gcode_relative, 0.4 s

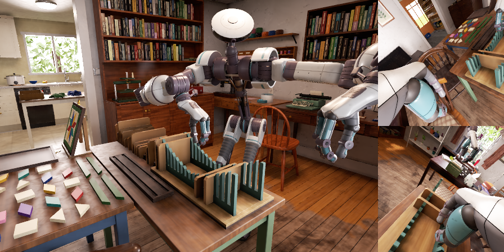R 696 138 189, 2 1 -100, 27 96 2, 18, tips 19 40 153, 30 79 155, 6 79 154. L 805 616 281, 0 0 -100, -76 65 0, 17, tips 19 -40 153, 30 -78 155, 6 -78 155. Base. Camera 1430 637 487, -77 -58 -26, -59 80 -1

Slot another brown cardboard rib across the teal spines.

T1 G91 G1 X-28.6 Y-93.6 Z6.8 A0.2 B0.0 C-0.6 S18.3
T2 G91 G1 X0.0 Y0.0 Z0.0 A0.0 B0.0 C0.0 S17.3
